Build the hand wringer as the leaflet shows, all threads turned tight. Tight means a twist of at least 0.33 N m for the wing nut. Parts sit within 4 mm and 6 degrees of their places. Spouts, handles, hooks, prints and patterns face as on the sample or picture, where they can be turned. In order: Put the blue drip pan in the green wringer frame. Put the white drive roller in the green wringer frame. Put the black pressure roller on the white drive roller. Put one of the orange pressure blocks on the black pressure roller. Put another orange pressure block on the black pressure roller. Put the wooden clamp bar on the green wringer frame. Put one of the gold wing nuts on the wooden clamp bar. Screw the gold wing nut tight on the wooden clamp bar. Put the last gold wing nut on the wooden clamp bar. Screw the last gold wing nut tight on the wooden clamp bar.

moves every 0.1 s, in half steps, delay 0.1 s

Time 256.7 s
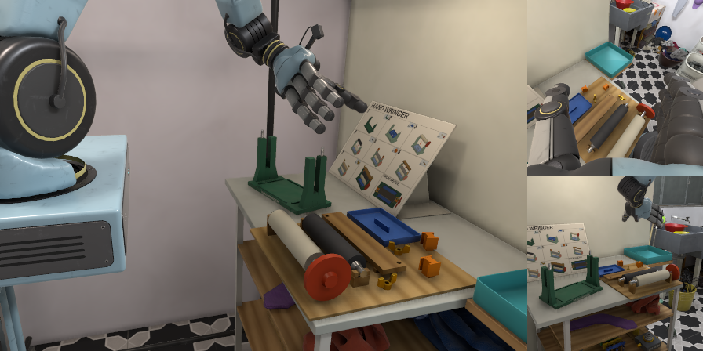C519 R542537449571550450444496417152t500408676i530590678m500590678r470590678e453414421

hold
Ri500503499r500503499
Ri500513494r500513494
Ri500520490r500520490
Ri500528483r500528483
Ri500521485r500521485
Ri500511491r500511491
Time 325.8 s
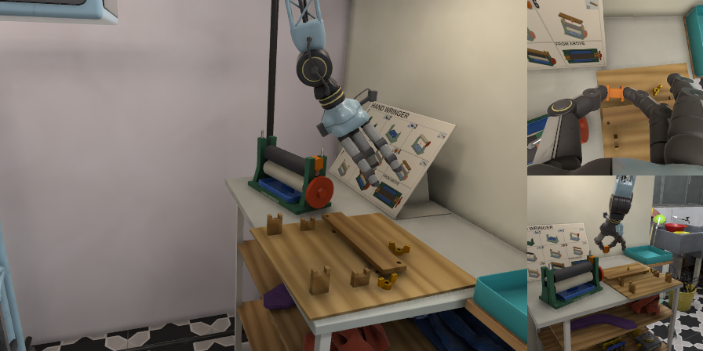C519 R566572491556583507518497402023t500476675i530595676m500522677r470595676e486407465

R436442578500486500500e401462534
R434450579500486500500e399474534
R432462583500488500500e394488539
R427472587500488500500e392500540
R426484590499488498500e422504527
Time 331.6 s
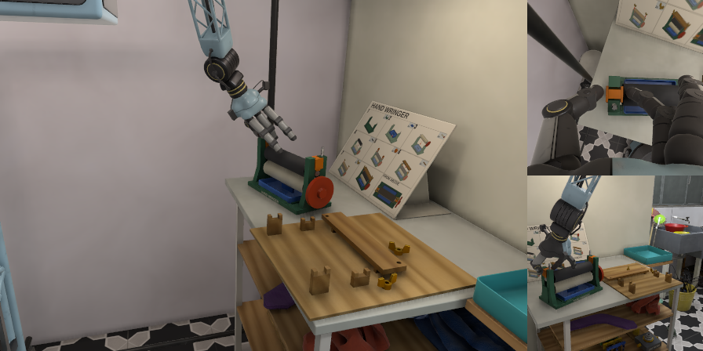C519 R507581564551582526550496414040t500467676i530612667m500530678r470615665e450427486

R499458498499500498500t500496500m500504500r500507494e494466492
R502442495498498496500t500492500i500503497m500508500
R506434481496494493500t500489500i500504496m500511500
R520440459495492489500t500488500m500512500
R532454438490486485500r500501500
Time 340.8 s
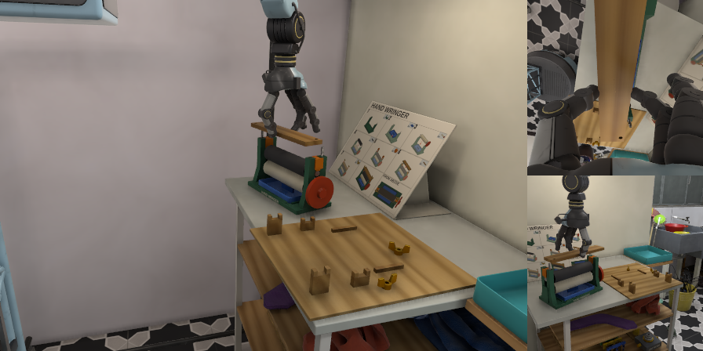C519 R518567534503600501585497552051t500462675i530595676m500536678r470597676e476409471

R498500501
hold
hold
hold
R509500505
R518504509
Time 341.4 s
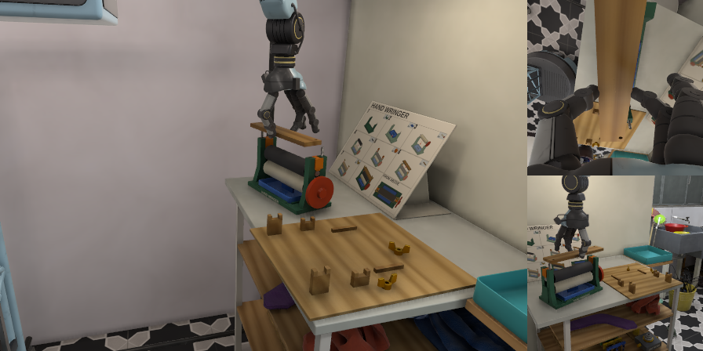C519 R519567535503600502585496552051t500462675i530595676m500536678r470597676e476409471

R525508514501500502500
R527512518
R520512513
R512510505
R504510503
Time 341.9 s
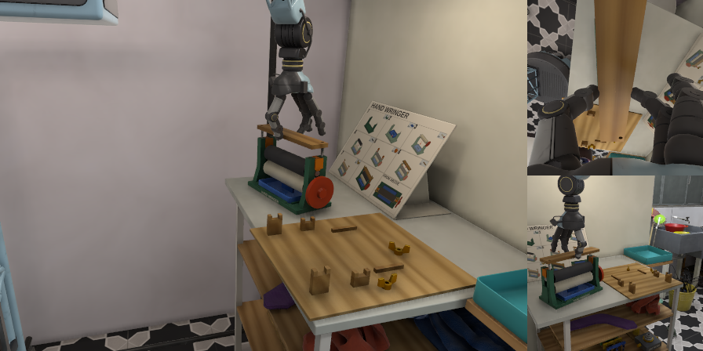C519 R524570538502600502585497552051t500462675i530595676m500536678r470597676e480415472

R502510499
hold
hold
R500498500
hold
hold
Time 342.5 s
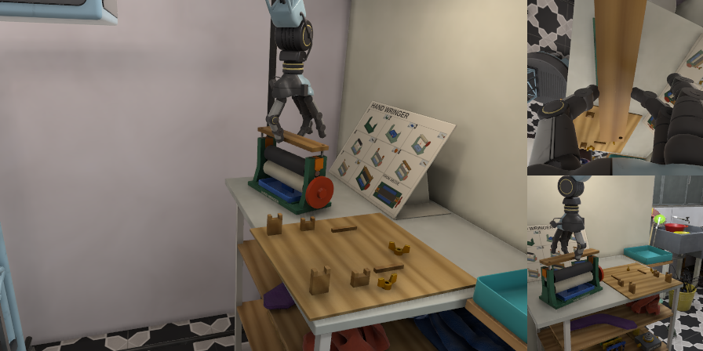C519 R524572538502600502585497552051t500462675i530595676m500536678r470597676e480416472

hold
R499508498
R499518498
R499524498
R502520499
R502514499
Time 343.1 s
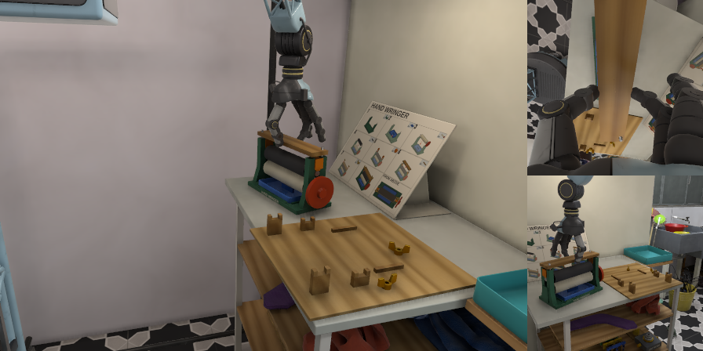C519 R524576538502600502585497552051t500462675i530595676m500536678r470597676e481420473

R500506500
hold
hold
hold
R501502497t500525493m500462486r500499500
Rt500509498m500486497
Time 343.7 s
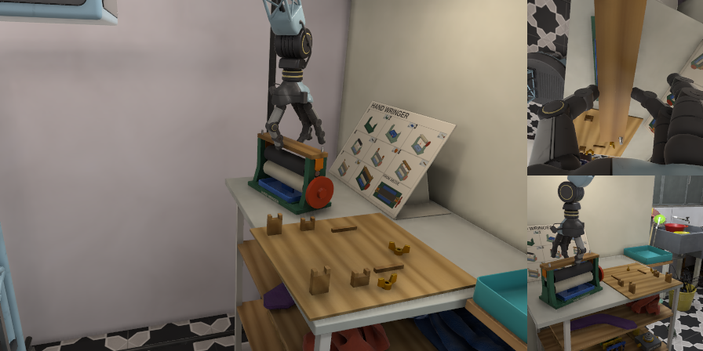C519 R524577538503600502585497552051t500462675i530595676m500536678r470597676e481420473

Rt500499500m500500501r500501500
Rr500501500
Rt500499500m500500499
Rm500500499
Rt500497500m500502499
Rt500493500i500510495m500506500r500509495
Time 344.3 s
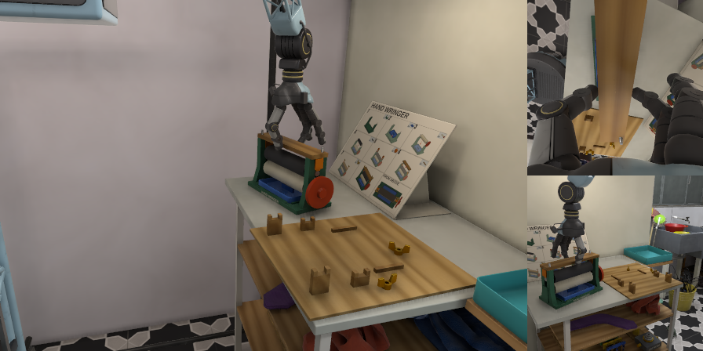C519 R524577538502600502585497552057t500459675i530595676m500539678r470597676e481420473

Rt500492500i500519489m500507500r500515491
Rt500496500i500520488m500505500r500520487
R500496500i500518488m500502500r500517487
R500484500i500511492r500512490
R502468495501500497500t500502500i500509493m500499500r500508493
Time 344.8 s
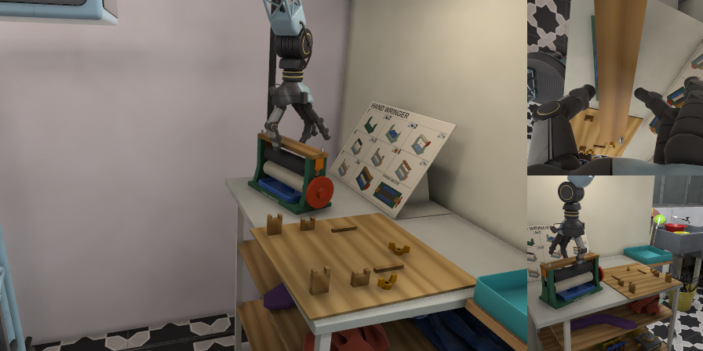C519 R524576538502600502585497552069t500453675i530620661m500545678r470620661e481420473

R514452475503502496500t500505500m500495500
R529444450506506495500
R546446426514512488500t500501500m500499500
R552456412521518483500t500508499i500498502m500488498r500497503
R557472403524522481500t500501500i500499500m500499500r500501500
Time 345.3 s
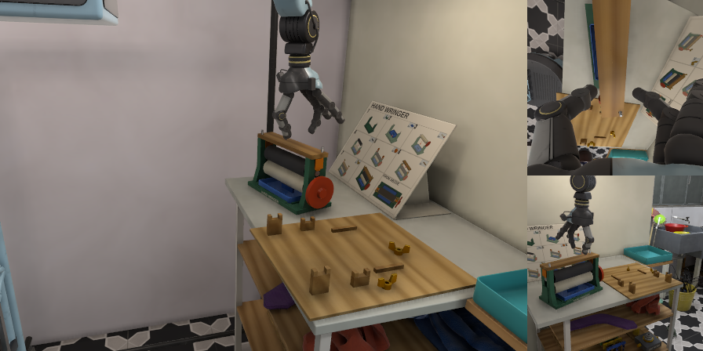C519 R533564525512599511588485544059t500457675i530625657m500539677r470624657e482402464

R559484402527524482500t500506500i500499501m500492500r500499501
R560502401526524485500t500499501i500502498m500504502r500501499
R559512404527524487500i500504496m500503501
R558526405526526489500i500503497e592508430
R557536407528526493500t500498500i500503497e593522432
